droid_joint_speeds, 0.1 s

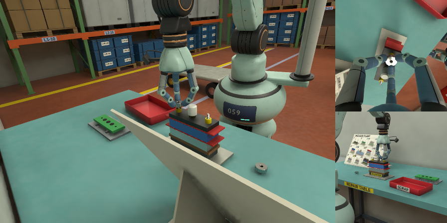R joints 8 15 102 2 53 -166, 450 -67 142, 0 0 -100, -92 40 0, 21, tips 0 -18 145, 16 10 145, -15 9 145. Torso joints 227. Base. Camera 898 211 357, -74 -52 -42, -55 83 -7

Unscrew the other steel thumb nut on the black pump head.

[0.00, -0.04, -0.04, 0.00, 0.08, 0.52, 0.85, 0.000, -0.047, 0.016, 0.062, 0.042, 0.027, -0.057, 0.030, 0.022, 0.000, 0.000, 0.000, 0.00]
